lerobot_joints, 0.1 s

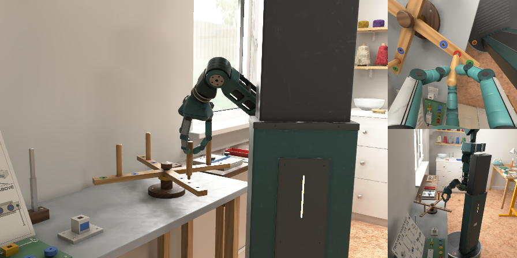R joints -114 -9 135 -45 -103 -120, 59 272 181, 3 15 -99, -81 -58 -12, 11, tips 0 -13 151, 13 7 151, -13 7 151. Torso joints 743. Base. Camera -1029 214 412, 99 4 -16, 5 -100 1
{"j1.pos": -113.5, "j2.pos": -8.9, "j3.pos": 135.1, "j4.pos": -45.3, "j5.pos": -102.5, "j6.pos": -119.8, "grip.pos": 8, "thumb_x.pos": 0.0, "thumb_y.pos": -12.5, "thumb_z.pos": 150.5, "index_x.pos": 12.8, "index_y.pos": 7.4, "index_z.pos": 151.0, "middle_x.pos": -12.6, "middle_y.pos": 7.3, "middle_z.pos": 151.1, "t1.pos": 742.8, "forward.pos": 0.0, "left.pos": 0.0, "turn_left.pos": 0.0}

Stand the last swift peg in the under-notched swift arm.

{"j1.pos": -113.2, "j2.pos": -9.1, "j3.pos": 135.3, "j4.pos": -44.8, "j5.pos": -102.4, "j6.pos": -119.7, "grip.pos": 7, "thumb_x.pos": 0.0, "thumb_y.pos": 7.6, "thumb_z.pos": 139.1, "index_x.pos": -13.7, "index_y.pos": -8.3, "index_z.pos": 132.2, "middle_x.pos": 14.0, "middle_y.pos": -8.5, "middle_z.pos": 131.5, "t1.pos": 742.8, "forward.pos": -0.3, "left.pos": 0.0, "turn_left.pos": 0.0}
